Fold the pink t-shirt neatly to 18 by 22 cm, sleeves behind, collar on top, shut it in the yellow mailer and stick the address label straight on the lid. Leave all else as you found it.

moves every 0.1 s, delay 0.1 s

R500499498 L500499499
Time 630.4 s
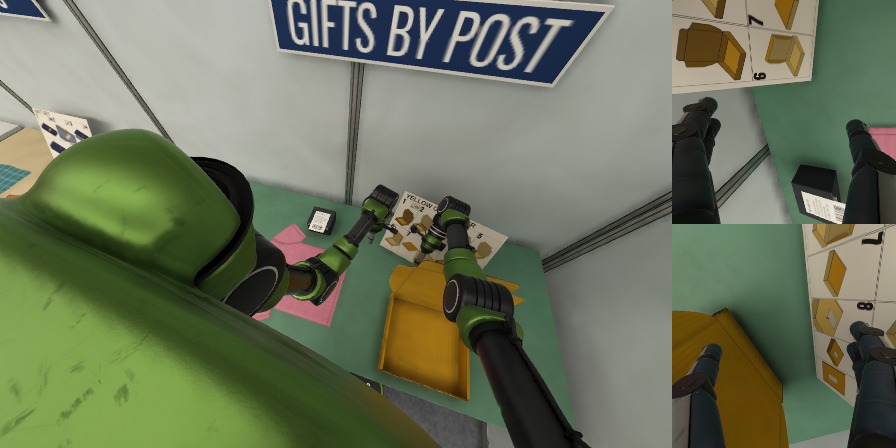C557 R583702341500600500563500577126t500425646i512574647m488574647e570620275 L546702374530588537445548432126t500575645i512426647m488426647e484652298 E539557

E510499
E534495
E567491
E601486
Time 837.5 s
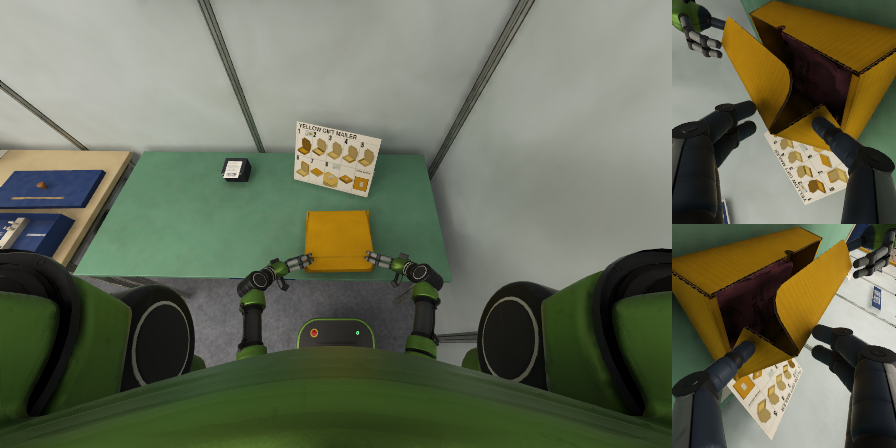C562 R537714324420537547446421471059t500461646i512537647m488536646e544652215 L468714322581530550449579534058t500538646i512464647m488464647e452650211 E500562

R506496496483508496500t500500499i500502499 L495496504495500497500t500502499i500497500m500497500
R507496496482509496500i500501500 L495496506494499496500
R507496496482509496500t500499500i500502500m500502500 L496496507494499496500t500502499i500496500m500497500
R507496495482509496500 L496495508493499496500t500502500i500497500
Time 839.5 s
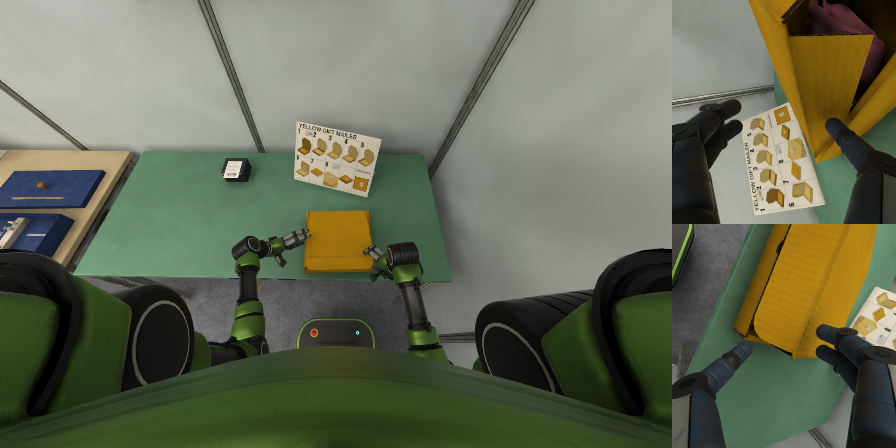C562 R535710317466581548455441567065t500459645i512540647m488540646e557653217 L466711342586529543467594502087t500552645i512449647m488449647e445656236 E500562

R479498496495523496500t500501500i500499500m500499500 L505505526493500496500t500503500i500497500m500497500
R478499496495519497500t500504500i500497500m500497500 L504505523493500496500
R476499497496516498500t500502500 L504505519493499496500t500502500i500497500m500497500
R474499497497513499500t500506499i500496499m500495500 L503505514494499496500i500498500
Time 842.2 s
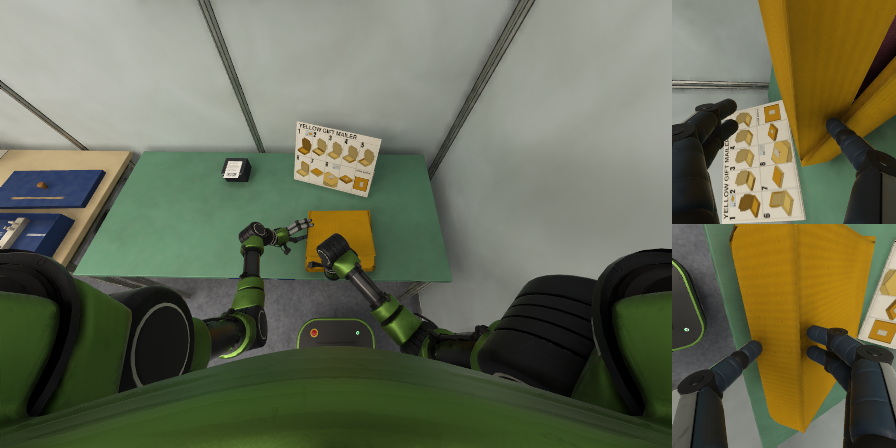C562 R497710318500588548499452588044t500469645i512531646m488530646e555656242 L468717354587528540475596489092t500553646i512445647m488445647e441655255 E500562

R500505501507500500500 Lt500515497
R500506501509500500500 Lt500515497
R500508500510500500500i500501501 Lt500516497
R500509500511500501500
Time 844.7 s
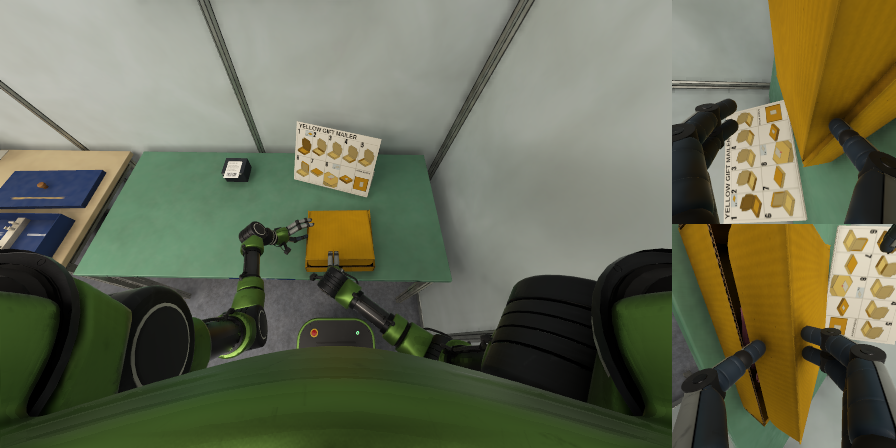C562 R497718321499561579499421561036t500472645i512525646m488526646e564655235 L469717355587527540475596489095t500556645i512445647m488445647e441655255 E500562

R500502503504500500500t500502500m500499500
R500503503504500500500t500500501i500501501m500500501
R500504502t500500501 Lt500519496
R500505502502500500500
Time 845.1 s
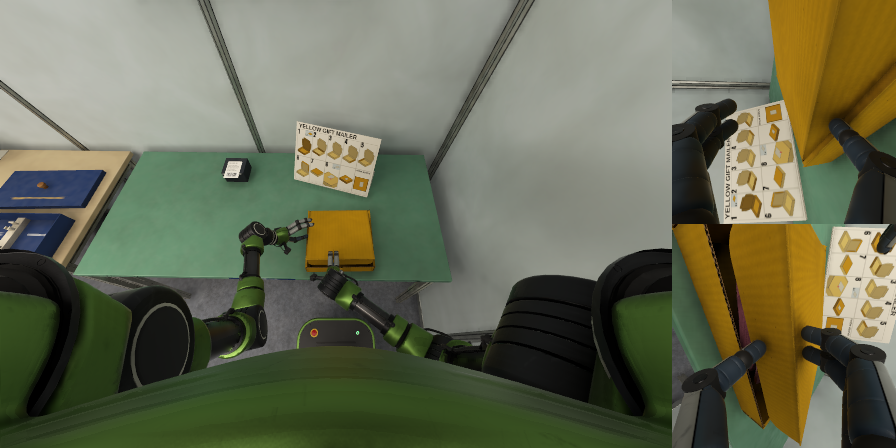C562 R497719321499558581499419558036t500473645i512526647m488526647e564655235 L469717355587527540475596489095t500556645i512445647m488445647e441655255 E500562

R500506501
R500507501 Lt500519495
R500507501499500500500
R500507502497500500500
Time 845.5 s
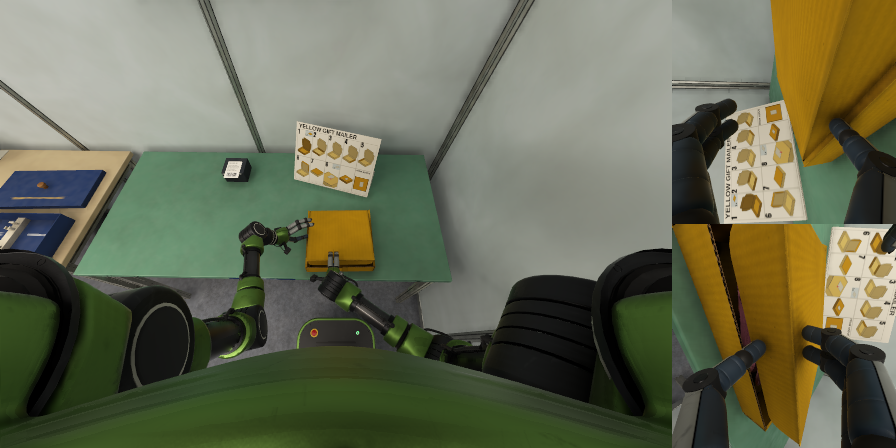C562 R497720321499557582499418557037t500473646i512526647m488526647e564655235 L469716355587527540475596489095t500556646i512445647m488445647e441655255 E500562

R500506502495500500500t500501500i500498500m500498500
R500506502493500500500t500502500 Lt500520495
R500505502493500500500
R500504501493500500500
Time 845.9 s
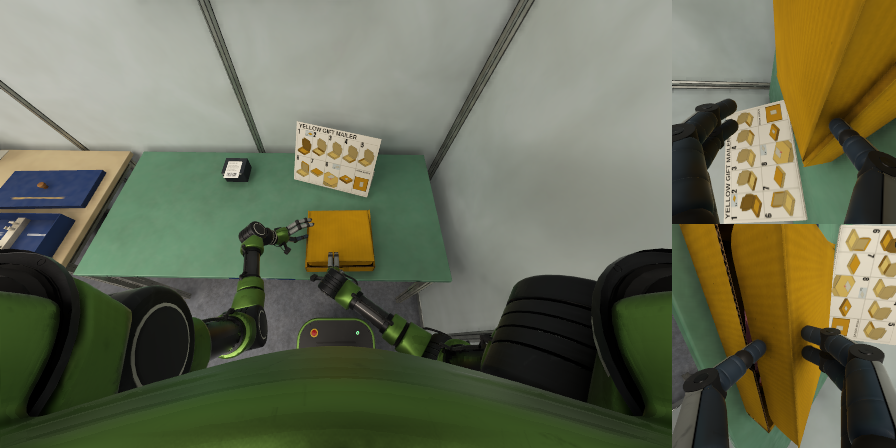C562 R497722321499561579499421561035t500473646i512525647m488525647e563655236 L469716355587527540475596489095t500556646i512445647m488445647e441655255 E500562

R500503501495500500500
Ri500499499m500499499
R500502502t500503499
Rt500504499
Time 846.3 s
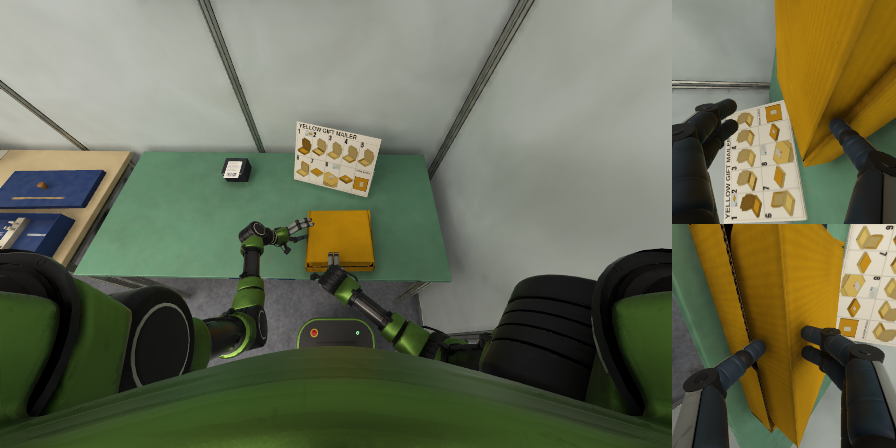C562 R497723321499565576499424565036t500472646i512525647m488525647e562656237 L469716355587527540475596489095t500557646i512445647m488445647e441655255 E500562

hold
Ri500498500m500498500
Rt500506498i500496499m500496499
R500500501499500500500
hold
R500500501497500500500t500504500i500497500m500497500 L500505498
R500500500496500500500t500501500i500499500m500499500 L500504498
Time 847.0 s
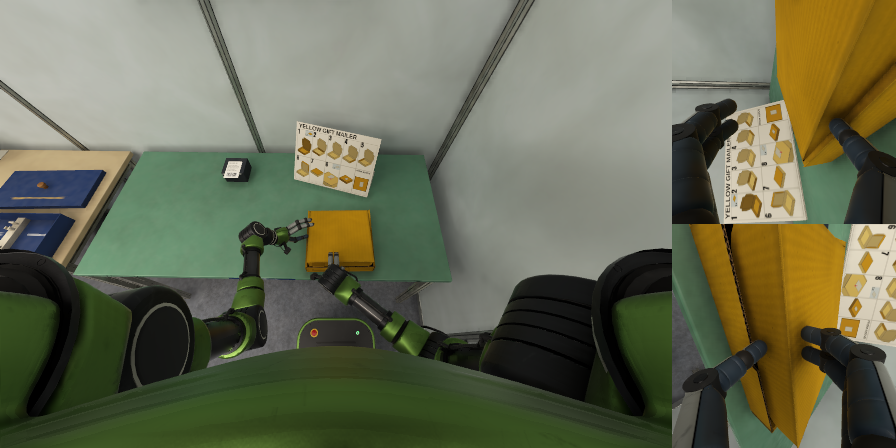C562 R497723321499566575499425566034t500474645i512525646m488525646e562656237 L469716355588527540475596489095t500557646i512445647m488445647e441655255 E500562

R500500499494500500500t500499500i500501500m500501500 L500502498
R500500498492500500500t500497500i500503500m500503500 L499501498
R500500497491500500500t500500499i500501500m500501500 L499499498
R500500497490500500500t500499500i500501500m500501500 L497499498
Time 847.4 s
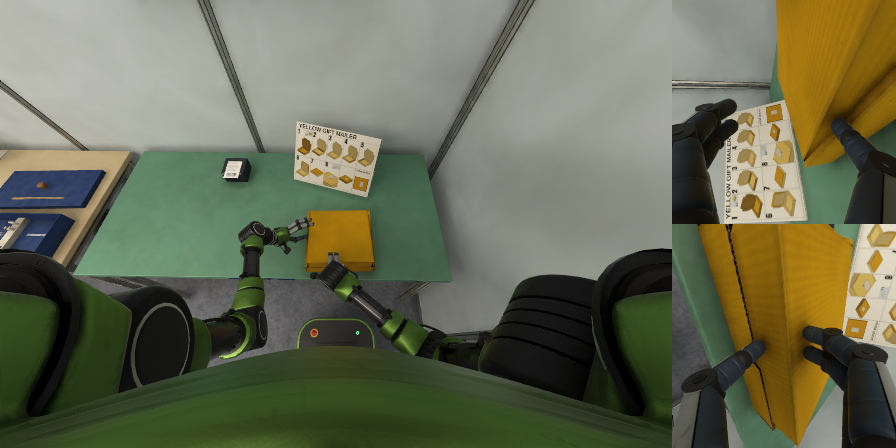C562 R497723320499570571499429570039t500472645i512527646m488527646e561656237 L469716354588527540475596489097t500559646i512445647m488445647e441655255 E500562

R500501496490500500500t500496500i500504500m500504500 L496498498t500516495
R500502495490500500500t500494501i500506500m500506500 L493497498t500514495
R500503494491500500500i500505500m500505500 L491496498t500512496
R500504494491500500500t500495500i500506500m500506500 L487496498t500509497
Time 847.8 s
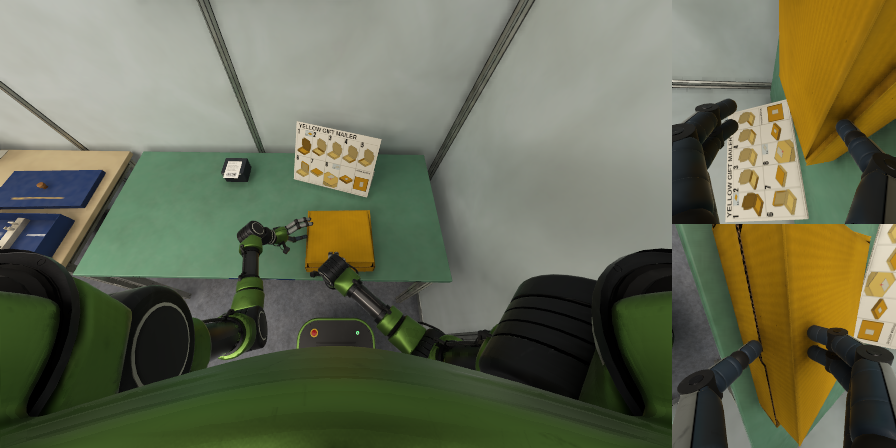C562 R497724319499577564500436577048t500468645i512532646m488533646e559656238 L468715354588527540475596489103t500565644i512445647m488445647e441655254 E500562

R500506494492500499500t500496500i500506500m500506500 L485495498t500499500
R500507495492500499500 L484494499t500488504
R501508495493500499500t500498500i500503500m500503500 L485494499t500486504
R501508496494500500500 L487495499
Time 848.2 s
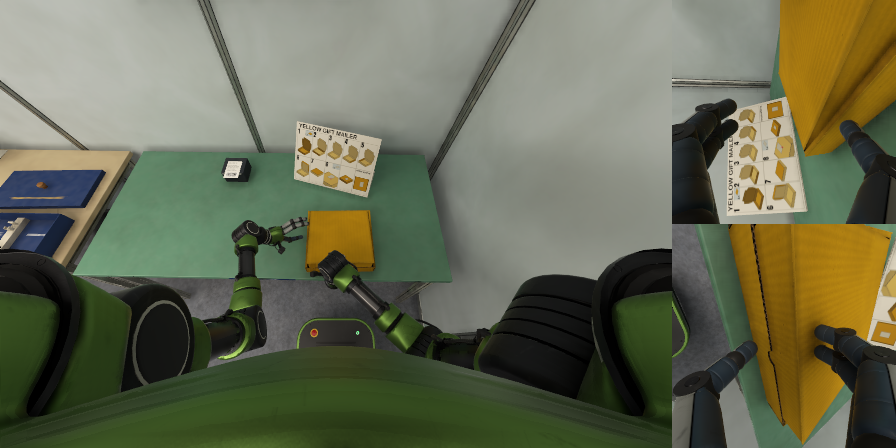C562 R497725317500582557499443582059t500463646i512539646m488539646e558656239 L463713353588527540475596489103t500564644i512445647m488445647e441655254 E500562

R500508496495500500500 L490497499
R500509496496500500500t500499500i500499500m500499500 Lt500498500
R500509496496500500500t500499500
R501510497496500500500i500498501m500498501
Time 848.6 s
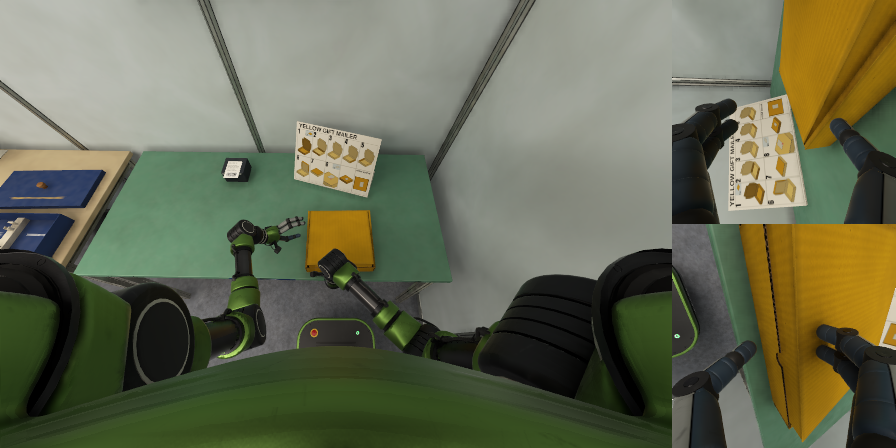C562 R497728316500585552499448585061t500462645i512541646m488541646e556656240 L460713353588527540475596489096t500557646i512445647m488445647e440655254 E500562

R501510497496500500500t500499500 L500499499
R501511497i500497500m500497500
R501510498497501500500i500496500m500496500
R500508498
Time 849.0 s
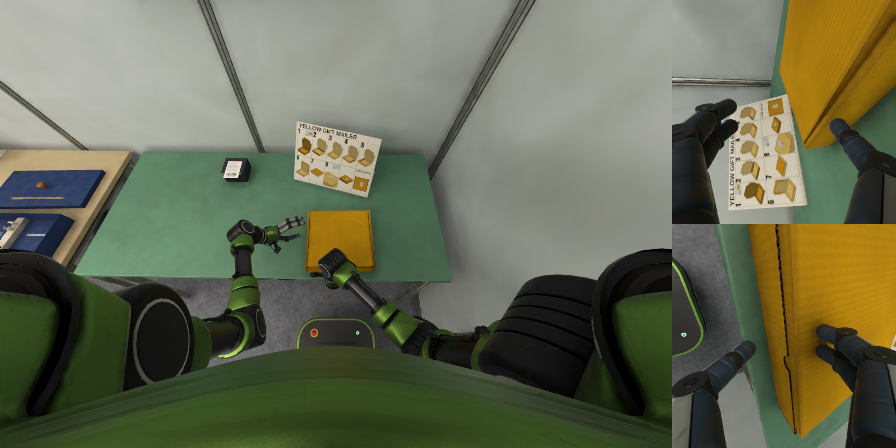C562 R497731315500587549499451587062t500462645i512540647m488540647e555656241 L460713353588527540475596489095t500557646i512445647m488445647e440655254 E500562

R500506499498500500500i500496500m500496500
hold
hold
Ri500497499
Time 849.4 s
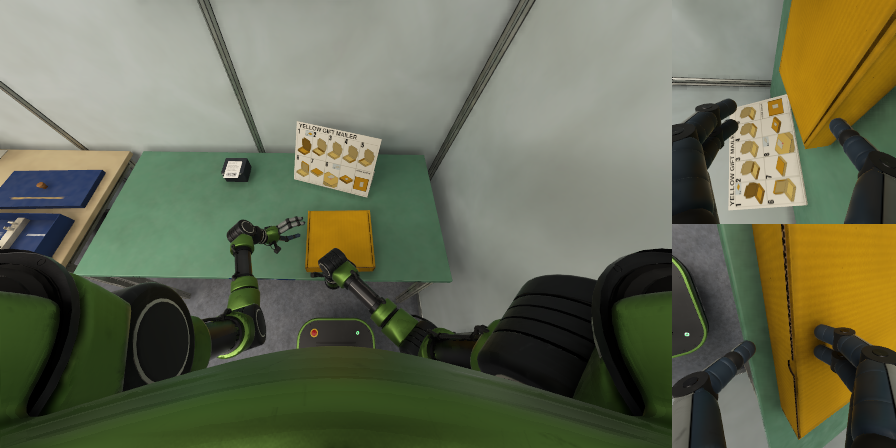C562 R497733315500588548499452588060t500462645i512539647m488538647e554656242 L460713353588527540475596489095t500557646i512445647m488445647e440655254 E500562

Rm500497499
Ri500497499
hold
hold
Ri500498500
Rm500498500
L501499500
hold
Ri500498501
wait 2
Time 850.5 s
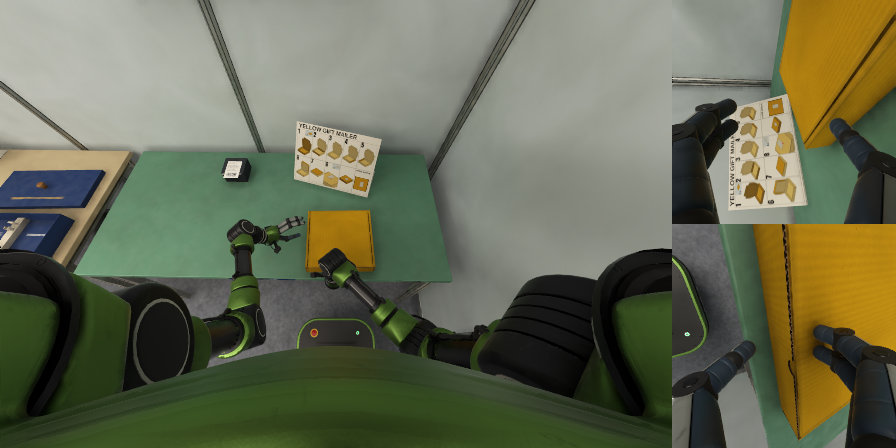C562 R497733315500588547499453588059t500462645i512537647m488537646e554656242 L460712354588527540475596489095t500557646i512445647m488445647e440655254 E500562

R501499499 L499499499500499500500
R501498499500499500500m500499501 L497498499500498500500
R501495498501498500500 L493497498500497500500t500496500i500502500m500502500
R500491497503497501500t500501500m500499500 L489495498500495500500t500497500
R500486497504495501500t500502500 L484493497499493501500t500493500i500505500m500505500
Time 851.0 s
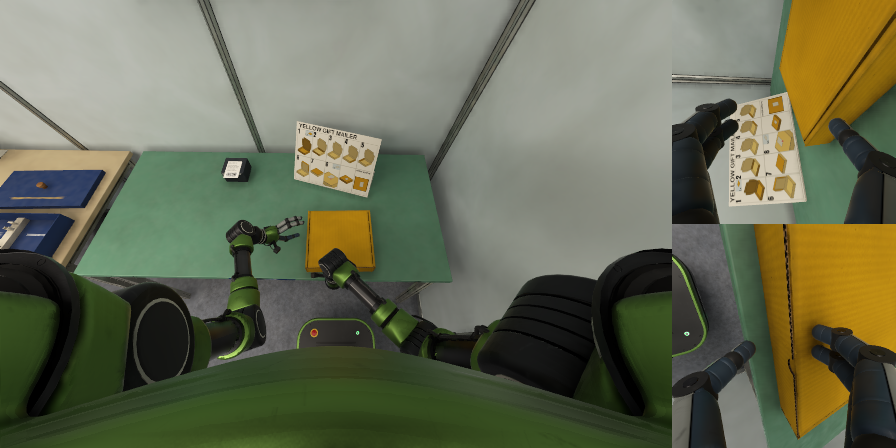C562 R497732315499588548498452588057t500462645i512536647m488536647e555656242 L459712354587527542475596488093t500555645i512445647m488445647e440655254 E500562

R500483496506494501500t500503500i500498500m500498500 L480491497499491501500t500498500i500502500m500502500
R501480496507493501500t500504499i500496499m500496499 L474489496499489501500t500495500i500503500m500503500
R501477496508492501500t500503500m500497500 L470488495499487501500t500490500i500508500m500508500
R501475497508490501500t500505499i500496499m500496499 L467486495498486501500t500498500i500501500m500501500
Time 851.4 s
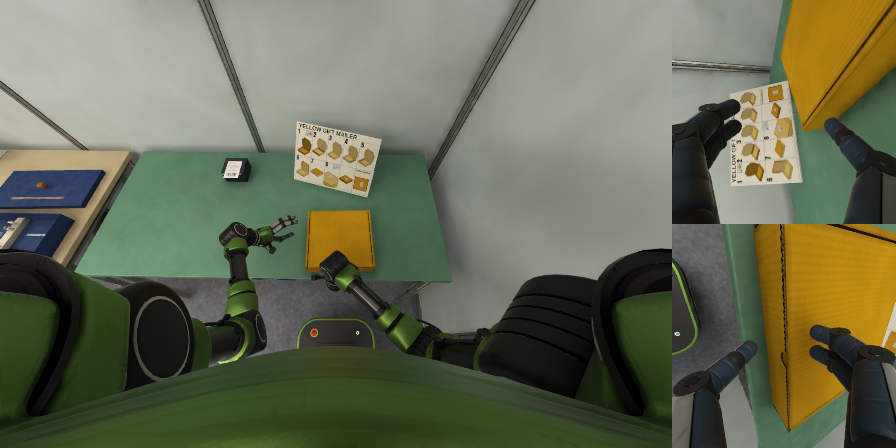C562 R497727314495585553493447585051t500465645i512533647m488533646e558656239 L452710353582529549476596485084t500550646i512449647m488449647e441656251 E500562

R502474498508489501500t500510498i500492499m500493499 L465485496498485501500t500493500i500505500m500506500
R504474499508486502500t500502500i500499500m500499500 L464484496498484501500t500503500i500501500m500501500
R506475499507484503500t500507499i500494499m500494499 L463484496499484501500t500501500i500503500m500503500
R509475500506481503500t500500502i500499501m500499501 L464485496499484501500t500502500
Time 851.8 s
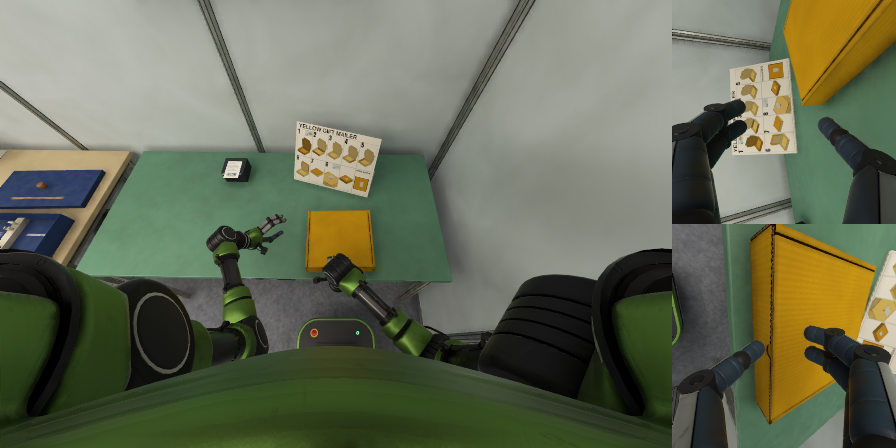C562 R497719314487580558484440578041t500471644i512529646m488529646e562655235 L441705353573531561478595479075t500545646i512453647m488454647e442656247 E500562

R512476500505480504500t500503500i500497500m500497500 L464485495499484501500t500498500i500504500m500503500
R517476502505479504500t500500501i500499501m500499501 L463484496498484501500t500494500m500504500
R520476504505479504500t500504499i500497499m500497499 L463484496498484501500t500497500m500503500
R525477505505479504500t500511497i500491498m500492498 L463484496498484501500t500496500i500504500m500504500
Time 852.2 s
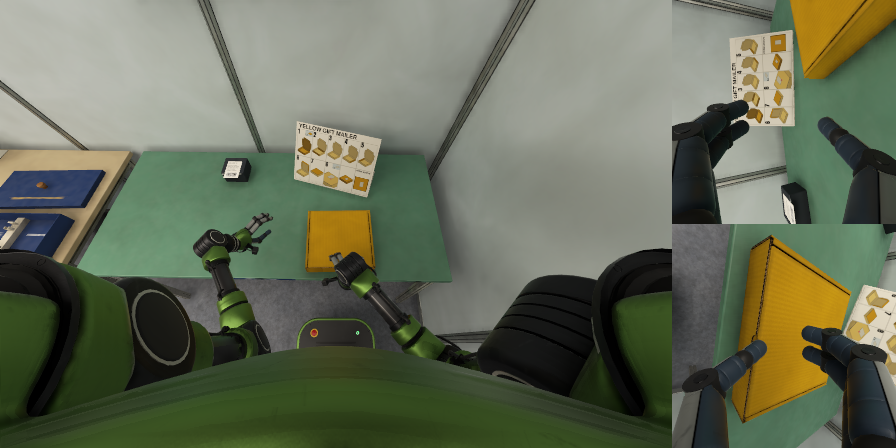C562 R501712314471576558470435570035t500474645i512526646m488526646e566654229 L429701352561533572481595474069t500543646i512457647m488457647e443656244 E500562

R528477505505479504500t500504501i500496501m500496501 L463485496499484501500t500489499i500510499m500509499
R532477506505480504500i500498501m500498501 L463485496499484501500t500498500i500501500m500501500
R535477507505480504500t500500502i500498501m500498501 L464484496499484501500t500491499i500506499m500507499
R538477509505480504500t500501500i500499500m500499500 L463484496498484502500t500501500i500501500m500501500
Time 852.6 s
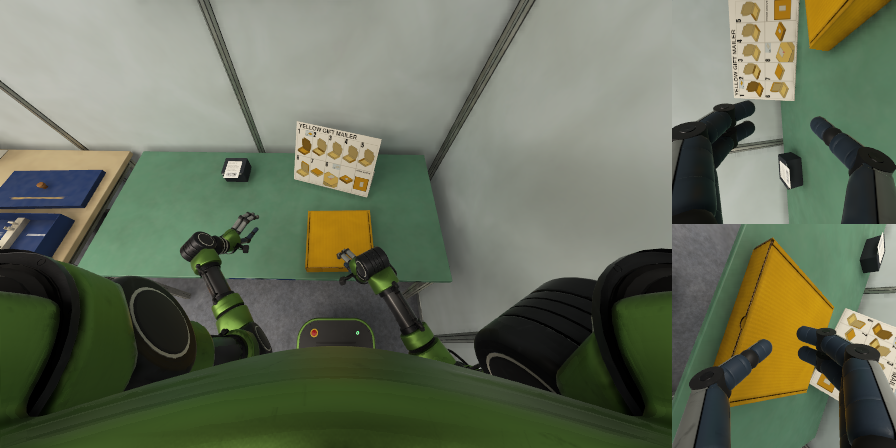C562 R509705316455572553459430559026t500479645i512521646m488521646e566653221 L417696351548534581485594469058t500537645i512462647m488462647e444656242 E500562

R541478509505479504500t500508497i500494498m500494498 L463484496498484501500t500499500i500503500m500503500
R544479511505479504500t500504500i500495500m500496500 L463484496498484501500
R547479512505479504500t500503501 L463485496498484501500t500498500i500503500m500503500
R550480514505479504500t500502501i500497501m500498501 L464485497499484501500t500495500i500503500m500503500
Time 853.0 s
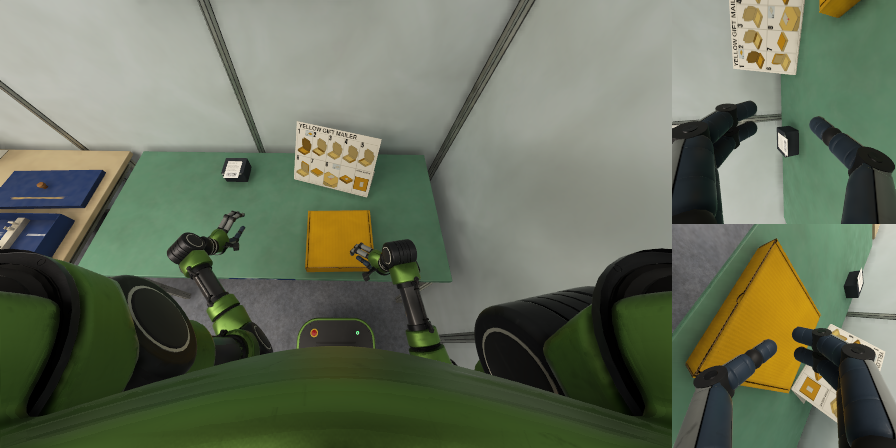C562 R521698320440567545451426545016t500484645i512516646m488517646e559652217 L405691351533537587489593465053t500535645i512465646m488465646e444656242 E500562

R553480514505479503500t500504500i500496500m500496500 L464485497499484502500t500497500i500503500m500503500
R555481515505479503500i500496500m500496500 L465484497499484502500t500496500i500504500m500503500
R556482515504480503500t500504500i500495500m500496500 L466485497498485501500t500490498i500509499m500509499
R553484514504482503500t500504500i500496500m500496500 L469486497498486501500t500498500i500501500m500501500
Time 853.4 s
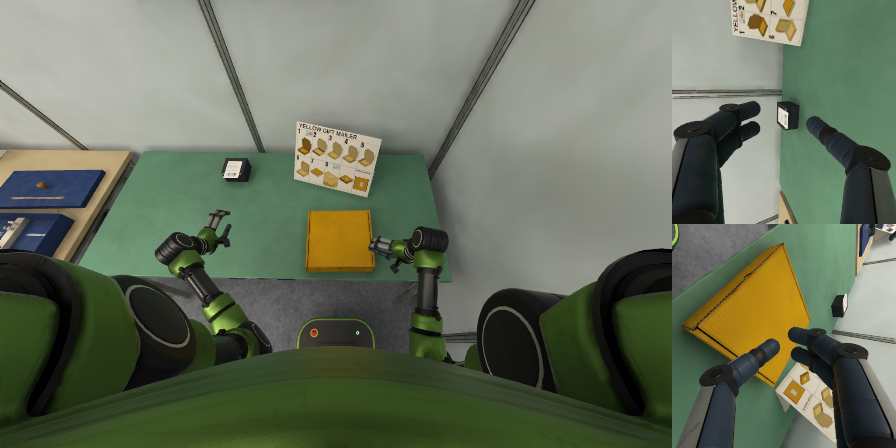C562 R537692324429562534446421530008t500488645i512512646m488513646e552654225 L394687350517539591494592462045t500531645i512469646m488469646e444656243 E500562

R548486513503484503500t500504500i500495500m500496500 L472488497499487501500t500494499i500505499m500505499
R540488511503487502500t500504500i500495500m500496500 L477490497499489501500t500503501i500499501m500500501
R533490508502489502500t500504500i500495500m500496500 L481492497499492501500
R524493505502492501500m500496500 L487493498499494500500
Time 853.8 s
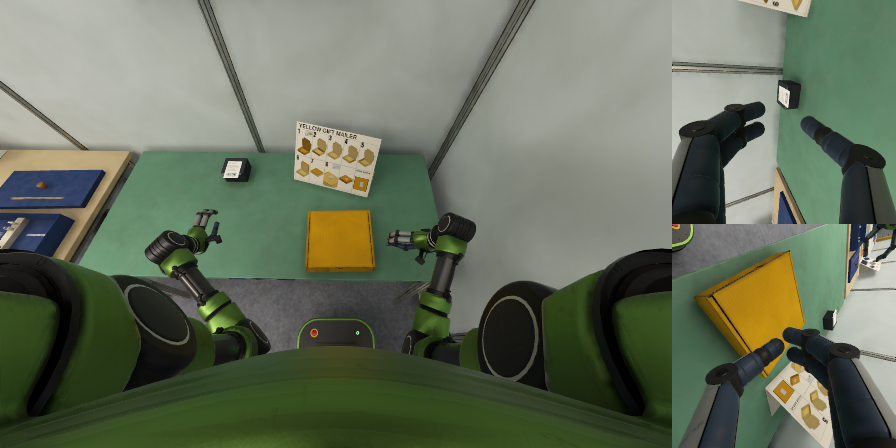C562 R551687327422558523444419518000t500492645i512507647m488509646e552656238 L385684349505540591498592460037t500527645i512472646m488472646e442656244 E500562

R517495504m500496500 L491495498500496500500
R510497502501497500500t500505498i500495498m500496499
Rt500513494i500489495m500491496
Rt500520488i500483491m500485492 L499499499
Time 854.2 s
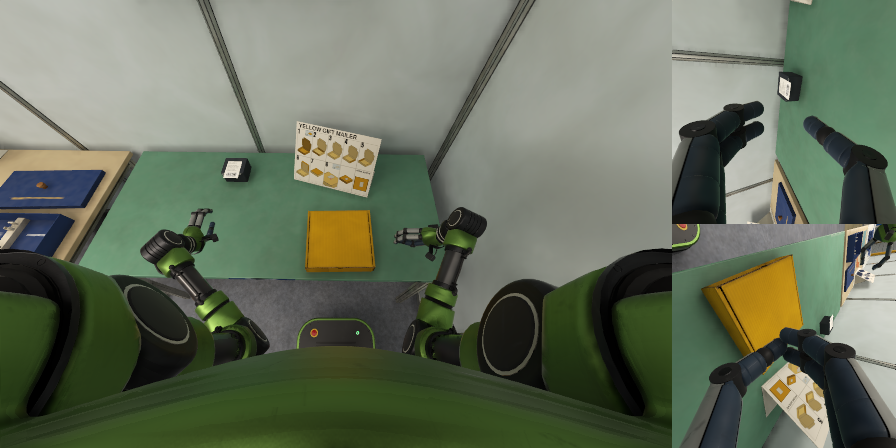C562 R556686329420557519444418513000t500495645i512504646m488505646e555656244 L382682349501540591500591460040t500529645i512471647m488472647e442656245 E500562

Rt500514492i500488494m500490495
Rt500506497i500494497m500496498
Rt500499501i500499500m500501501
Rt500499501i500499500m500502501 B501500500
Ri500499500m500501500 B508502497
B520505491
